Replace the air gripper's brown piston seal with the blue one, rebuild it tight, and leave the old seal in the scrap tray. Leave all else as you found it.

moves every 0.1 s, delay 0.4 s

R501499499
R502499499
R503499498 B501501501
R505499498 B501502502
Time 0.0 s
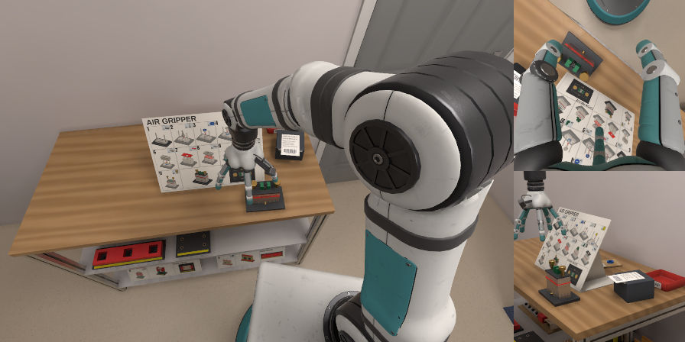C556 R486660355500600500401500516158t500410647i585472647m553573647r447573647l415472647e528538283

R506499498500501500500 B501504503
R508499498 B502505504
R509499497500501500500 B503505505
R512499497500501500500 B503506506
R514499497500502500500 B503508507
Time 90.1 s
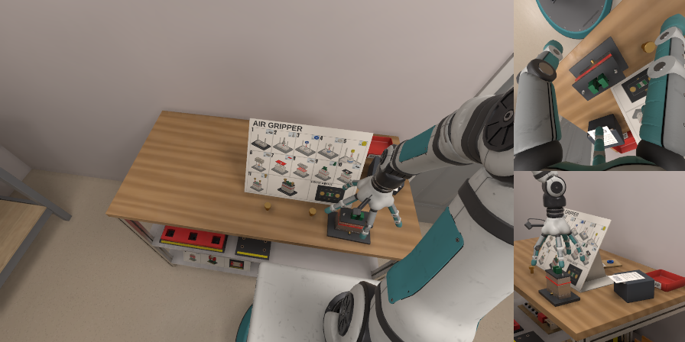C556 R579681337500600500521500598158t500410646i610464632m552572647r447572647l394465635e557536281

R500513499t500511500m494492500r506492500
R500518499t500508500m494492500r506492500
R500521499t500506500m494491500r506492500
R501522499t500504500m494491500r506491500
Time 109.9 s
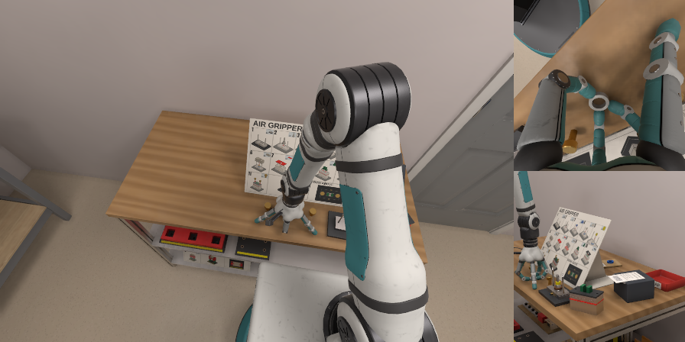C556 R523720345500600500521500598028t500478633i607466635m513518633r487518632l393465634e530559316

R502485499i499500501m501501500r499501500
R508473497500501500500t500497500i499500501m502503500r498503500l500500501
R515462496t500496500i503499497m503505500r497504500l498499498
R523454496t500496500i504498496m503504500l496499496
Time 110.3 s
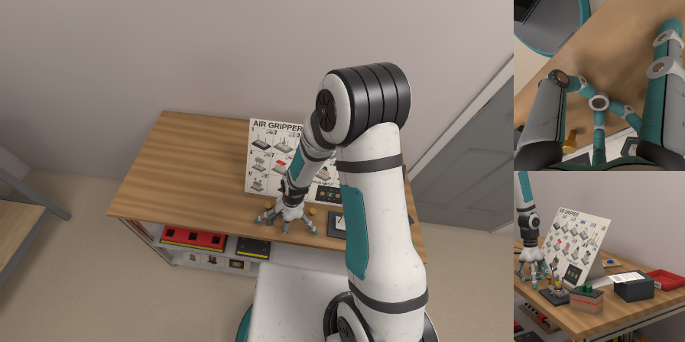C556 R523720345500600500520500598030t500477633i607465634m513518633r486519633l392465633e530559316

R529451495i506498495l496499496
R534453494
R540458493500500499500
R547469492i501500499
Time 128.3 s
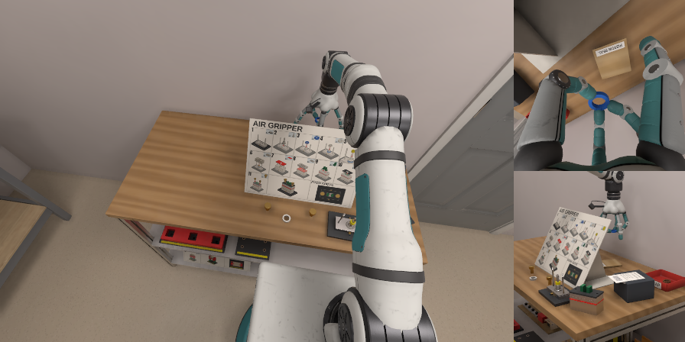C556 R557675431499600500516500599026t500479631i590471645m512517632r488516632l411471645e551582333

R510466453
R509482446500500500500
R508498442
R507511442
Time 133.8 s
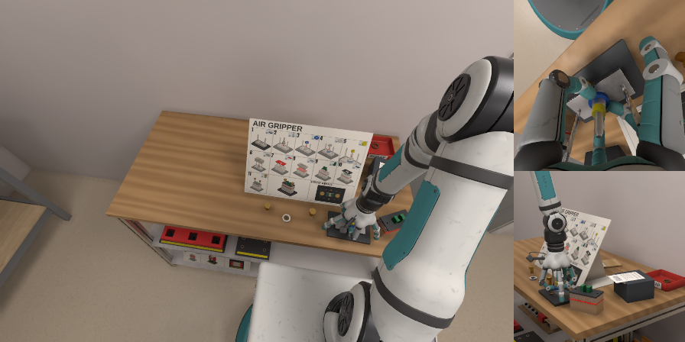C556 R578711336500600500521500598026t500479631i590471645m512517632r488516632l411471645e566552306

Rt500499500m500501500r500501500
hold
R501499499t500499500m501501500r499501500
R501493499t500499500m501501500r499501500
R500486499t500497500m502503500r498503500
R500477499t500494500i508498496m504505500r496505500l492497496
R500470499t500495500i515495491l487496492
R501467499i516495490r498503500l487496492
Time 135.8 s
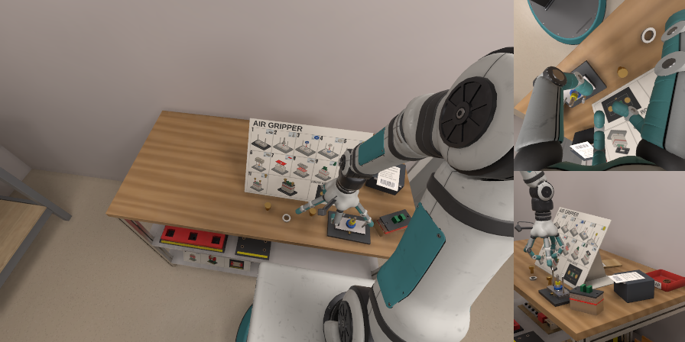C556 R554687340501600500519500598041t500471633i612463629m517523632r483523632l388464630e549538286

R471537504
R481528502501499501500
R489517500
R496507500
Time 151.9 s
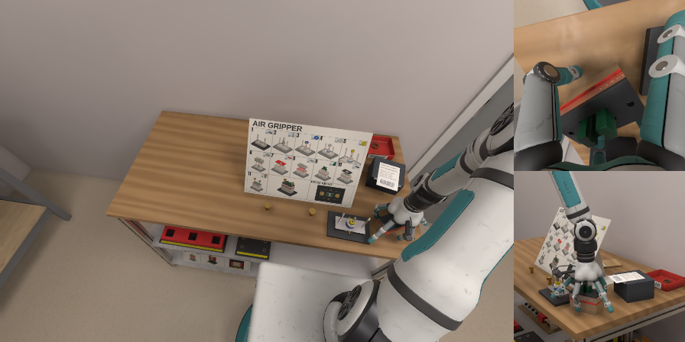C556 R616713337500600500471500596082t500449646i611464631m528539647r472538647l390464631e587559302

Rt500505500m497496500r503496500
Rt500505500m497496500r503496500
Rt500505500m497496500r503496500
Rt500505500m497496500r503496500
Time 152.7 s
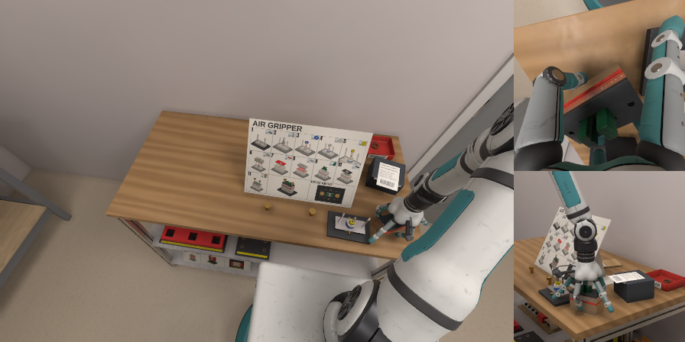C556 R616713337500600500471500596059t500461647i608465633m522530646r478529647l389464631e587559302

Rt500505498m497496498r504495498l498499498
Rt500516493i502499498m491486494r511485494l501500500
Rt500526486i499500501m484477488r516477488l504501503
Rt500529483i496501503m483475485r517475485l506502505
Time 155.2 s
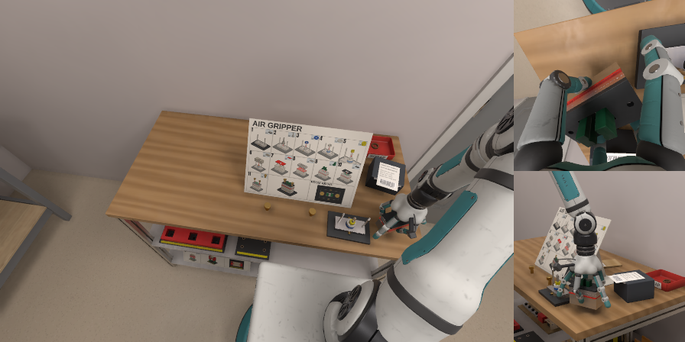C556 R615707337500600500472500596045t500468646i590471645m516525646r484525646l402468642e584555299

R482454499500506501500
R479455499500508500500
R476460499500509500500m493474487r507473487
R472468499500510501500
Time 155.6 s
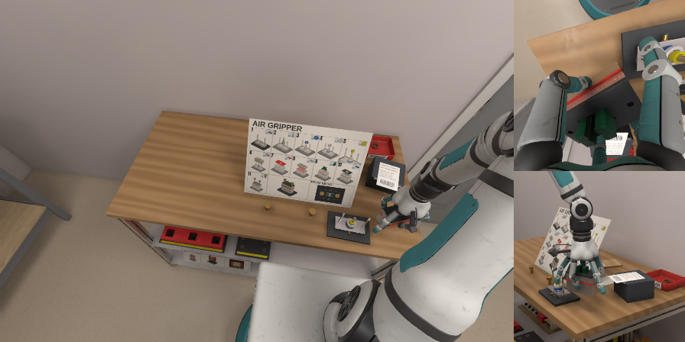C556 R611694337501600500477500597045t500468646i589471645m516525646r484525646l402468642e577548293

R470481499500511501500
R468493498500512500500
R464504499500514500500
R462511499500514501500t500531482m494474487r506474487
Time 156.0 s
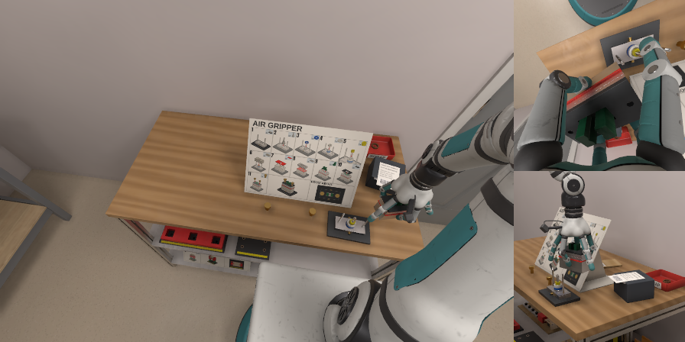C556 R602677337501600500489500599045t500468646i589471645m516525646r483525646l402468641e565538282

R467516498500512501500
R475516498500509501500
R487513499500505500500
R495509498500502500500m495474487r505474487
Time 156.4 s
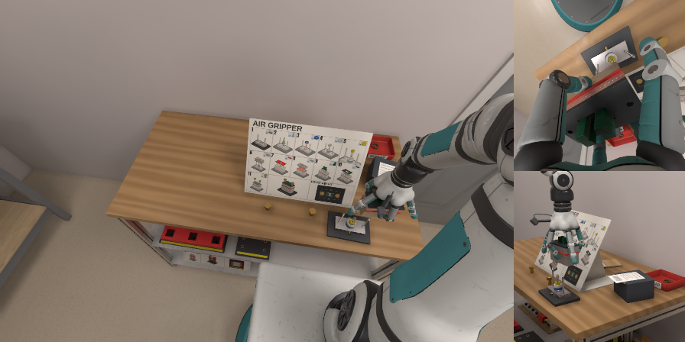C556 R585677337500600500511500599045t500467646i589471645m516525646r483525646l402468641e557536278

hold
hold
R501497499
Rm496474488r504474488
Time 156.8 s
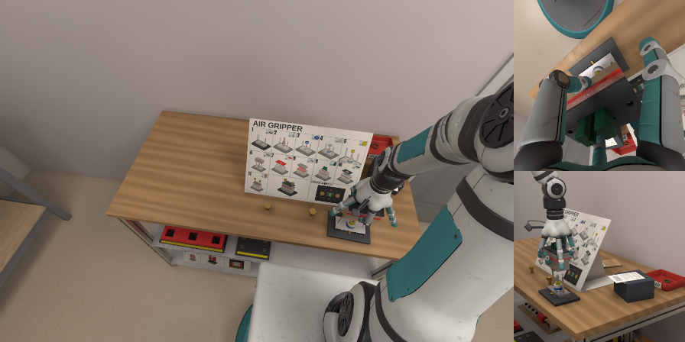C556 R578684337501600500520500598045t500467646i589471645m516525646r483524646l402468641e557537282

hold
hold
R501497499
hold
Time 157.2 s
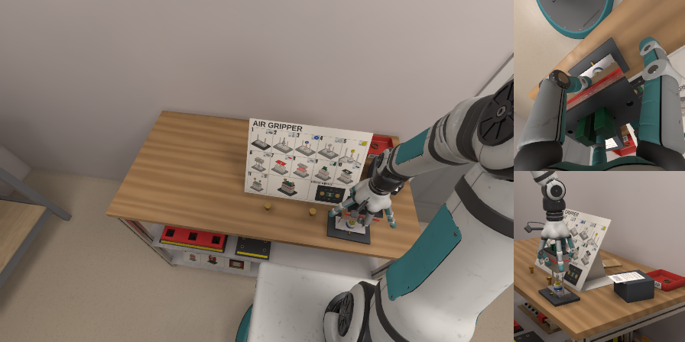C556 R578684336500600500520500598045t500467646i589471645m517524646r483524646l402468641e557537283

R501497499m497474488r503474488
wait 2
R500499500500501500500
R500501500r502473488
R501503500
R501503499500500499500
R500503499m498474488r502474488
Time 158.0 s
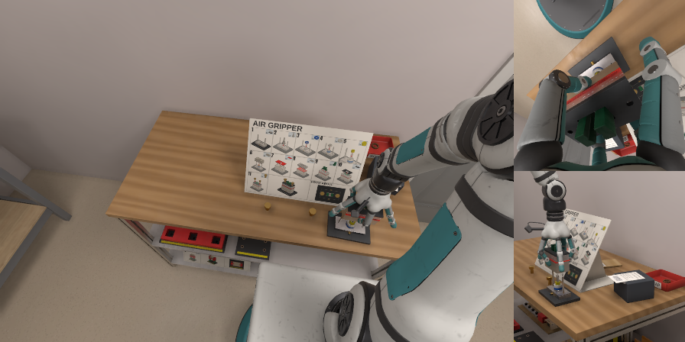C556 R579684336500600500520500598045t500467646i589471645m517524646r483524646l402468641e557537283

R500502499
hold
hold
R500497498m499474489r501474489
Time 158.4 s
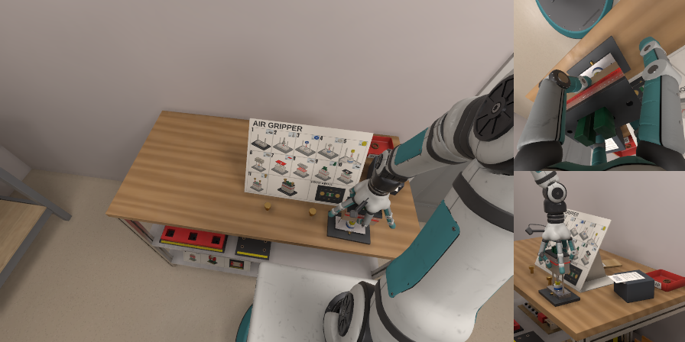C556 R579687337501600500521500598045t500467646i589471645m517524646r483524646l402468641e558539286

hold
R500498499
R500502499499500500500
R500507499
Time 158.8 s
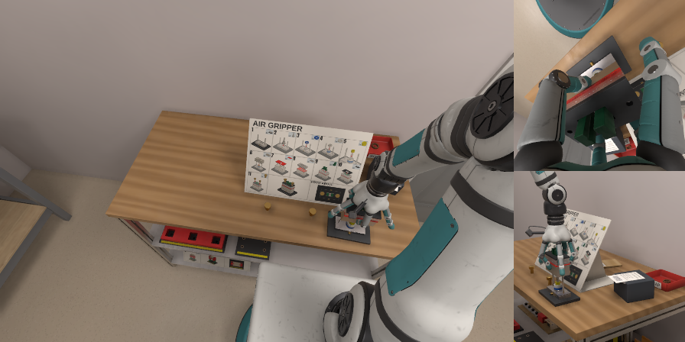C556 R579688337501600500521500598045t500467646i589471645m517524646r483524646l402468641e558539287

R500511499499500500500
R500514498
R500512498m500474489r500474489
R500510498
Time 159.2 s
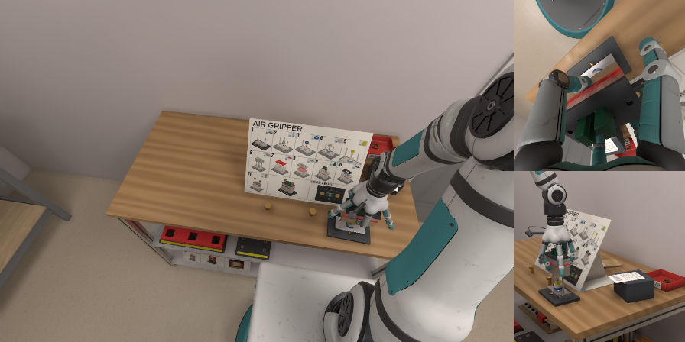C556 R579689337501600499521500598045t500467646i589471645m517524646r483524646l402468641e559539288

R500509498
R500508498
R500507498
R500507498t500532481m501474489r499474489
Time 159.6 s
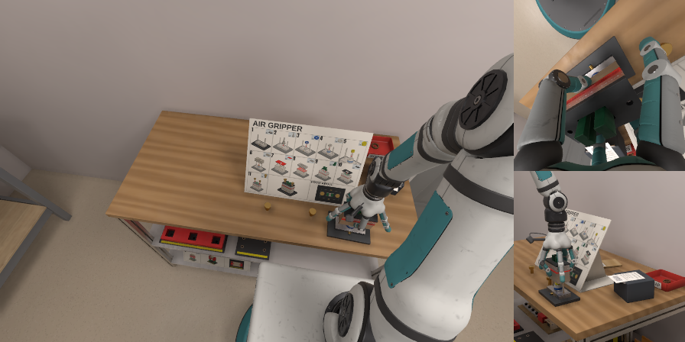C556 R578695337501600498521501598045t500467646i589471645m517524646r483524646l402468641e561542293

R500508498
R500508498
R500507498
R500506498
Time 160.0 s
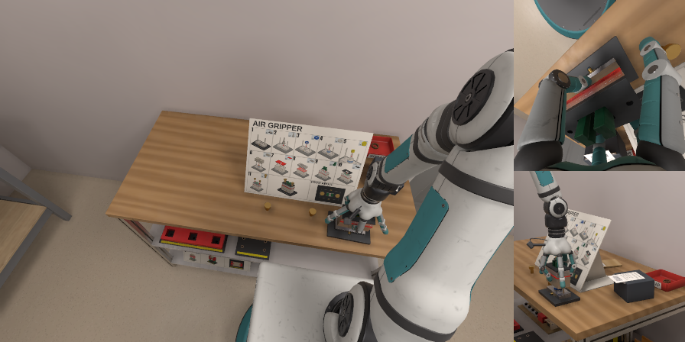C556 R578700337501600499521501598046t500467646i589471645m517524646r483524646l402468641e562545297

R500503498
Rm502474489r498473489
hold
hold
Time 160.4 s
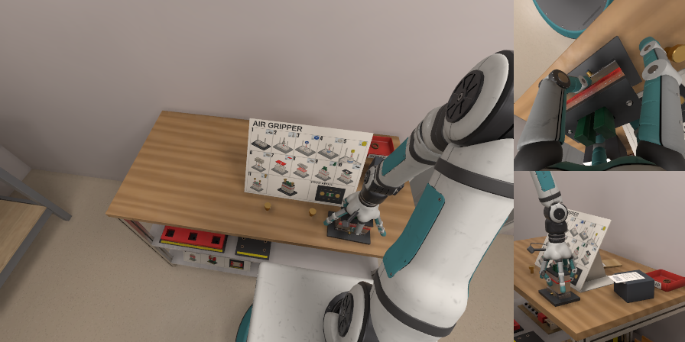C556 R578704337501600499521501598046t500467646i589471645m517524646r483524646l402468641e564547300

R500500498t500523488m500479491r500478491l499500499
Rt500511497i499500500m505494500r494493500l502501501
Rt500481506i497501501m520520506r480519506l506502503
Rt500455504i497501501m529537505r471537505l508502503
Rt500447500m527540501r474540501l505501501
Rt500465496m518531496r482532495l501500499
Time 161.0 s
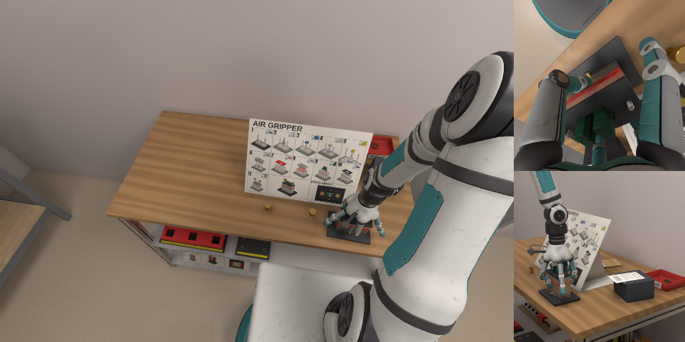C556 R579705337501600499521501598046t500466646i589471645m517524646r483524646l403468642e564548302

Rt500483495m511519494r489519494l500500498
Rt500493498l500500498
Rl496499496
Rt500497499l497499497
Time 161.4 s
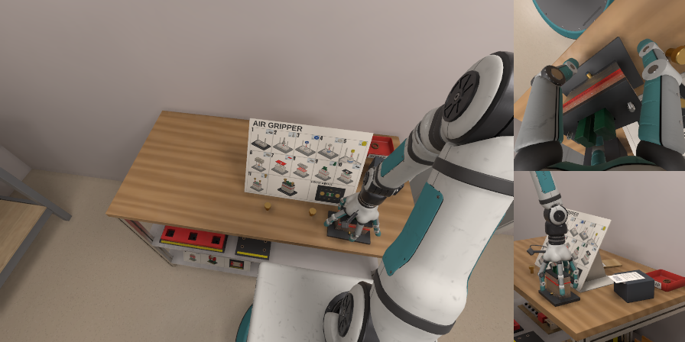C556 R579705337501600498521501598135t500420650i587472646m544559651r456558652l416472649e564548302

Rt500502500i498500501m500499500r501500500l498500499
R500497499t500506500i495501501m497496500r503497500l504501500
R500493499t500509500i492502500m495493500r505494500l507502500
R500487499t500510500i490503500m494492500r506492500l510503500
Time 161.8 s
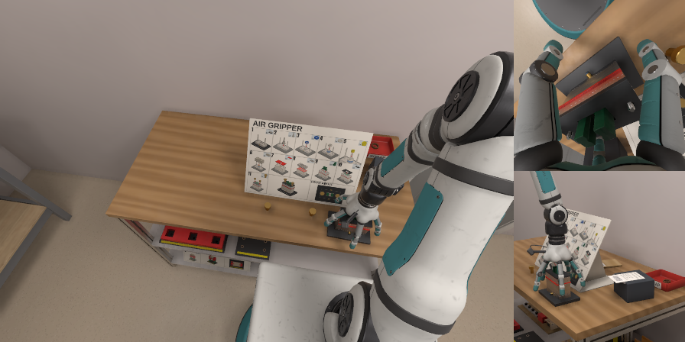C556 R579705337501600498521501598158t500410647i586472646m552572647r448572647l417473648e564548302

R500481499t500510500i490504500m494492500r506492500l510503500
R501478499t500508500i490504500m494492500r506492500l510503500
R501477499t500506500i490504500m494491500r506491500l510504500
R501476499t500505500i490503500m493491500r506491500l511504500
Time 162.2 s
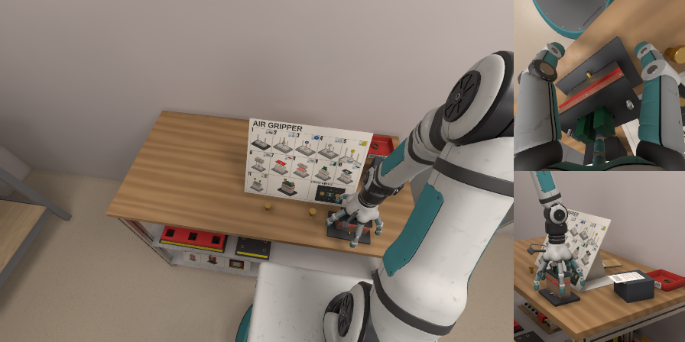C556 R578704337501600498521501598150t500417647i580474647m549567647r451567647l420474647e563547300

R500476499500499500500t500505500i489503500m493491500r506491500l511504500
R496476500500496500500t500506500i489503500m493491500r506491500l511503500
R492476502500491500500t500508500i489503500m493490500r507491500l511503500
R485476505500484501500t500508500i489503500m493490500r507491500l511504500
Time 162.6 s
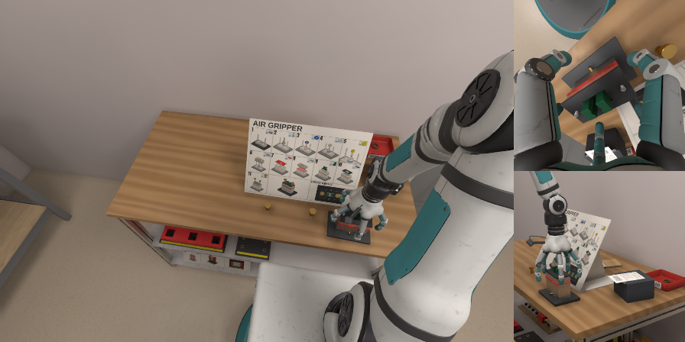C556 R579696337501600499521501598129t500426647i569478647m542558647r458559647l431477647e561543294

R479475507500478501500t500509500i489504500m493490500r507491500l511504500
R473477510500471501500t500509500i489504500m493491500r507491500l511504500
R468480512500465501500t500509500i489504500m493490500r507490500l511504500
R465487513500463501500t500509500i489504500m493490500r507490500l512504500
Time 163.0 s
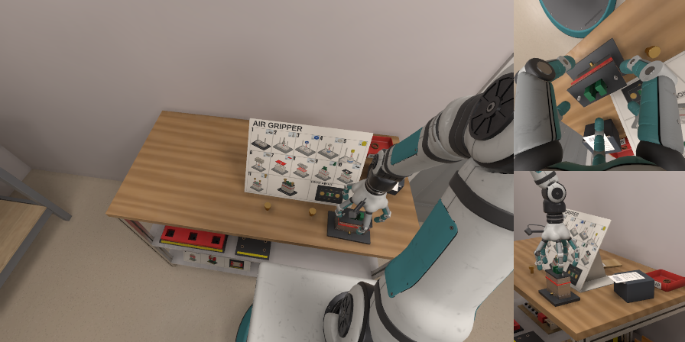C556 R577685337502600499514501599107t500433647i556482647m534547647r465548647l443481647e557538285

R465494512500462501500t500510500i489504500m493490500r507490500l512504500
R469503511500466501500t500511500i488504500m493490500r507490500l512503500
R474511510500471501500t500511500i488504500m496494500r507490500l511503500
R480522507500477501500t500511500i494502500m497495500r504495500l505501500
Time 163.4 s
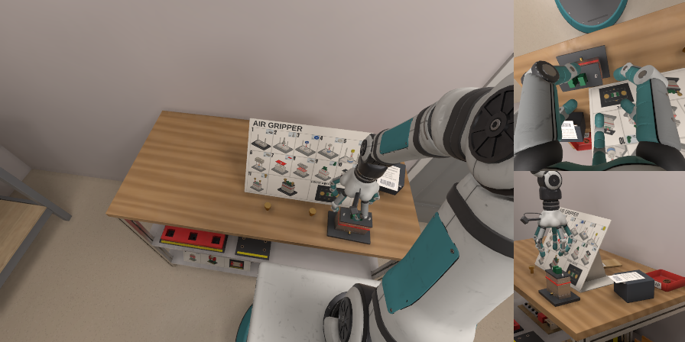C556 R566676342501600499473501596081t500444647i544486647m526536647r473537647l456486647e551535279

R485532505501483501500t500511500i495501500m497497500r503496500l505502500
R490538503501489501500t500511500m498498500
R495539501501494501500t500507500
R498534500500497501500t500502499i498501499m499498499r501498499l502501499
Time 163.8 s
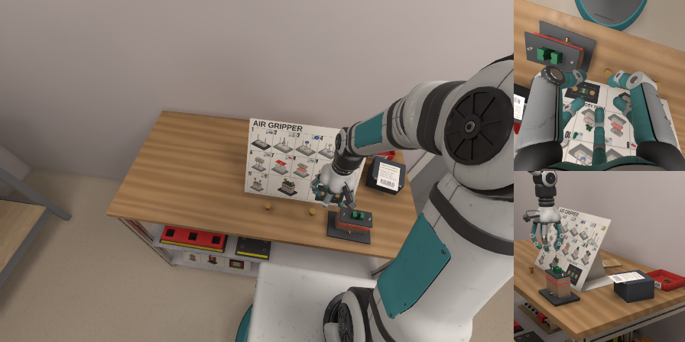C556 R552677347501600499429501571055t500457647i531490647m518525647r481526647l470490647e547536282

R500528499t500503500i500500499m500499500r500500499l500500499
R501519499501500500500t500502500
R501512498l499500500
R501505498
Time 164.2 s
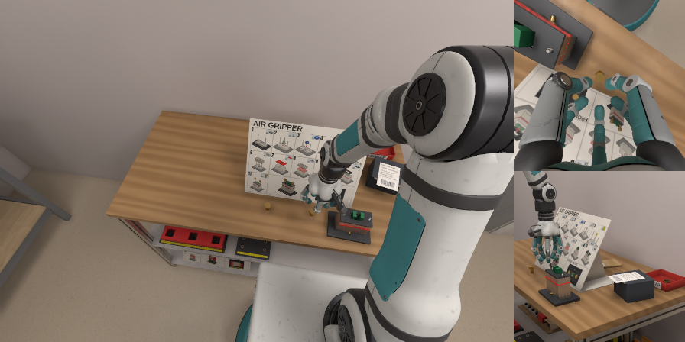C556 R547692349500600500417500556041t500470647i526491647m516522647r484522647l474492647e546542296

R501501499
hold
hold
R501504499
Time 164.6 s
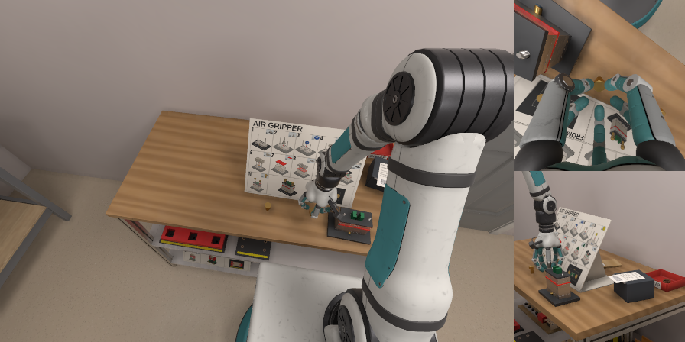C556 R547702349500600500417500555038t500472647i526491646m516522647r484522646l474492646e546547304

R501509499
R501513499
R500514499
R500513499
R501510499
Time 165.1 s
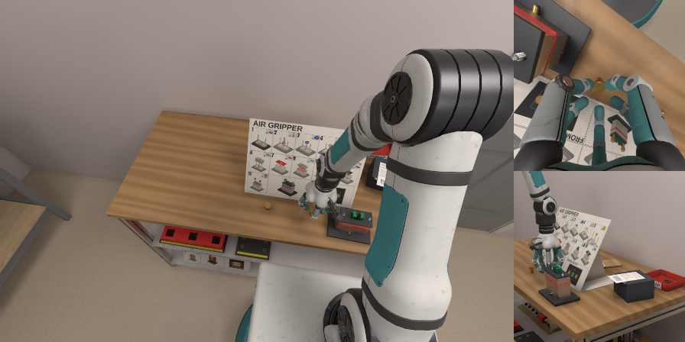C556 R547703349500600500417500556039t500472647i526491646m516522647r484522646l474492646e546548305

R501505499
hold
hold
Rt500503499i499500500m498498499r501499500l501500500
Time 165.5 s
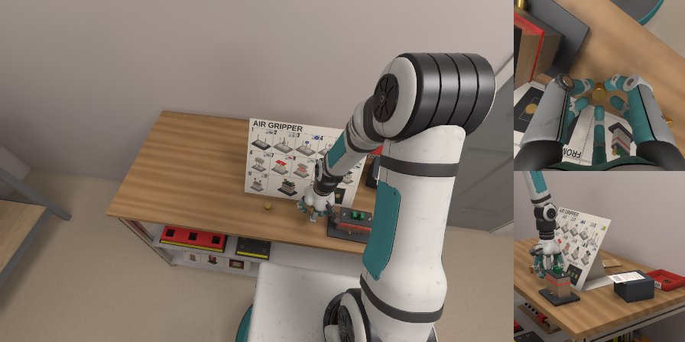C556 R547709349500600500417500556039t500472647i526491646m516522647r484522646l474492646e546552310

Rt500506499i496501500m496496499r503497500l504501500
Rt500506500m497496500
Ri496502500m497497500r503496500l504501500
Rt500504500i496502500m498496500r502496500l504501500
Rt500505500i496502500m497496500r502496500l504501500
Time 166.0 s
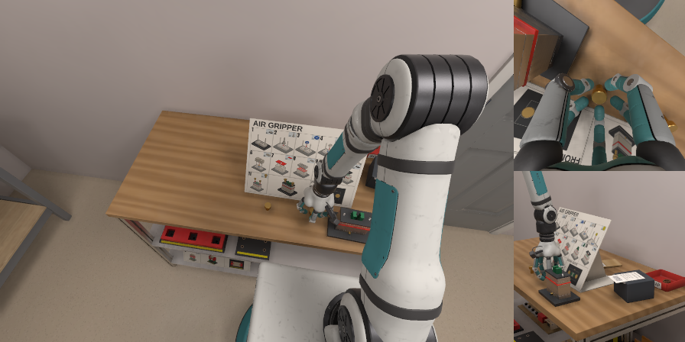C556 R547711349500600500417500556037t500474647i526491646m515521647r484522646l474492646e546553311

Rt500505500i496501500m497496500r503496500l504501500
Rt500500499i495501500m499500500r503496500l504501500
Rt500499499i495501500m500500499r501500500l504501500
Rt500506498i496501498m496495497r503496498l504501498
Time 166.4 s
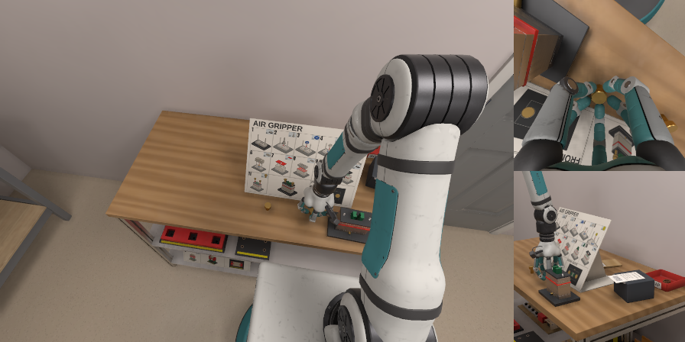C556 R547711349500600500417500556026t500480647i521493646m512517646r487518647l479493646e546553311

R501499499t500512495i488504493m491487493r508489493l511504493
R501494499t500517492i480507487m487481487r513482487l520507487
R501486499t500517490i478507485m486480485r514481485l521507486
R501472499i479507486l520507487
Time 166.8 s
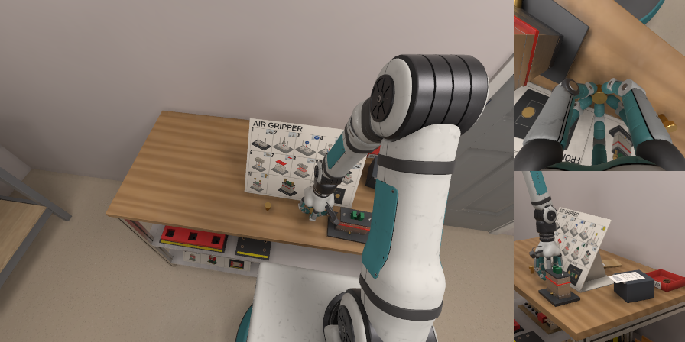C556 R547710349500600500417500556023t500480647i519494647m511516647r489516647l481494647e546553311

R502460498500497500500
R506451496500489500500i480507487
R510449494500479500500
R515458491500467500500
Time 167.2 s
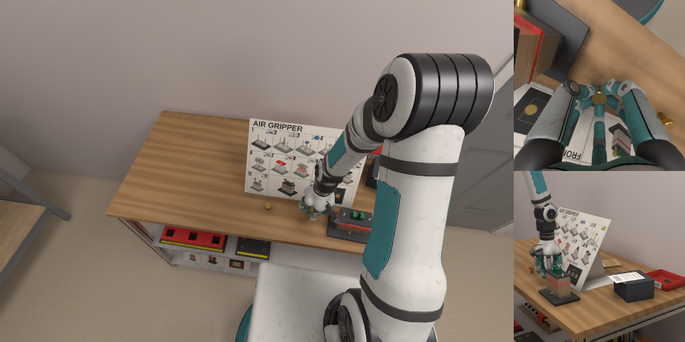C556 R547708349500600500417500556020t500483647i517494646m510515646r490515646l483494646e546551309

R520471490499458500500
R522483489499455500500
R521492489500454500500
R521497489500454500500
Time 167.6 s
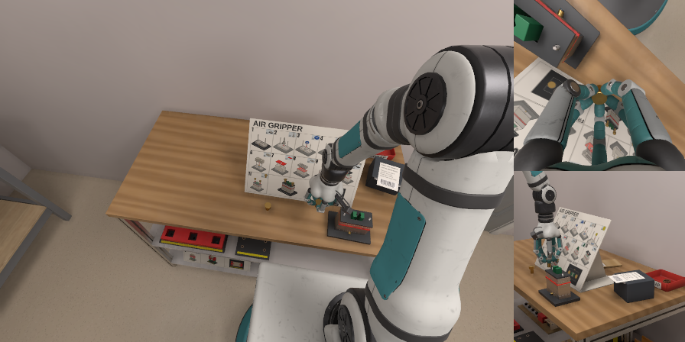C556 R549686347500600501407500536019t500483646i517494646m510515646r490515646l483494646e547538288

R521498488500454500500
R521499489500455500500
R519500490500458499500
R516502491500464499500
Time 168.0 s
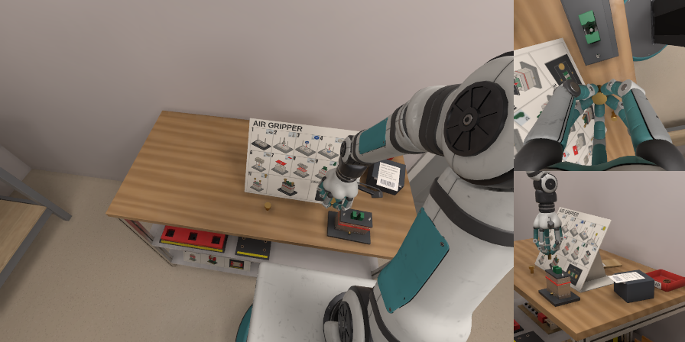C556 R557680344500600500402500478019t500483646i517494646m510515646r490515646l483494646e549536283

R510506493500477500500t500517490i481507488l519507488
R505508496500490500500
R502505498
hold
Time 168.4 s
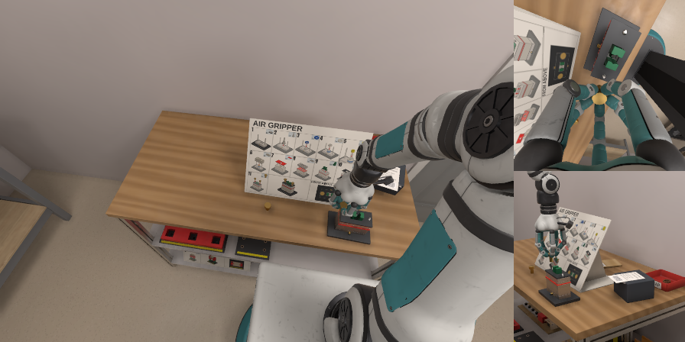C556 R565680339500600500436500423019t500483646i517494646m510515646r490515646l483494646e552536281

hold
R501502499
R501504500
R501505500500499500500
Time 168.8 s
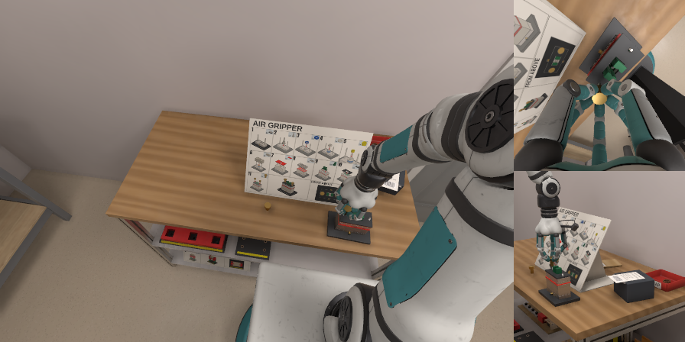C556 R568683338500600500454500411019t500483646i517495646m510515646r490515646l483494646e553536282

R501504499
R500502499m487480485
Rt500518490r512482487l518508489
hold
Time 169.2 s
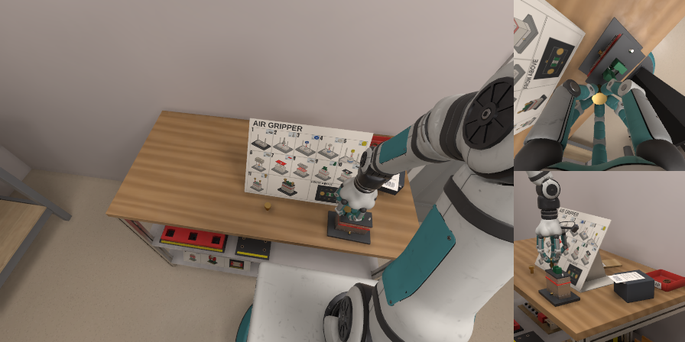C556 R568685338500600500454500411019t500483646i517495646m510515646r490515646l483494646e554537284

hold
R500500498500512500500i482506490m487480486
R500500498500524500500t500517490i483506490m487481486r512483488l517507490
R500501498500537500500
R500501499500548500500m487482487r511484489l516507491
R500500499500553500500i484506490
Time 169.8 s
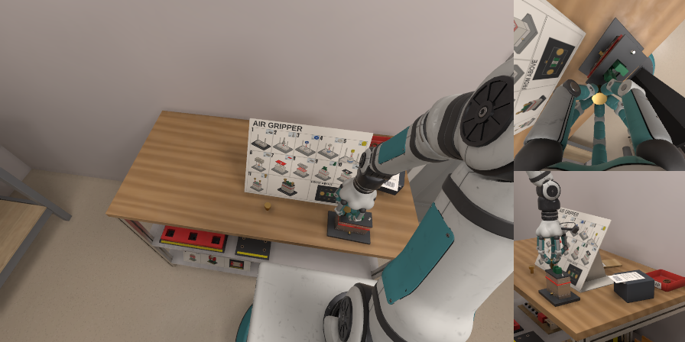C556 R568685338500600500454500411019t500483646i517495646m510515646r490515646l483494646e554537284

R500500499500553500500
R500501499500553500500
R500501499500554500500
R500500499500554500500
